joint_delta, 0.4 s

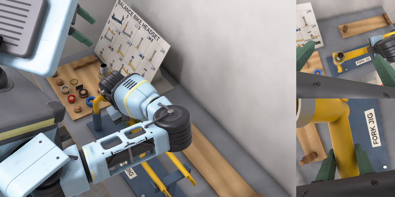R joints 119 26 -107 111 -103 89 16, 464 -135 196, 18 -27 -95, -92 30 -25, 34. L joints 115 42 -58 120 -97 81 34, 486 87 483, 49 -50 -71, -71 -70 0, 110. Torso joints 426. Base. Camera -160 -758 1276, 51 46 -73, 68 -73 2

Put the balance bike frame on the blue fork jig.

R501498499502498502505531 L501500500499501501500500 B500500500
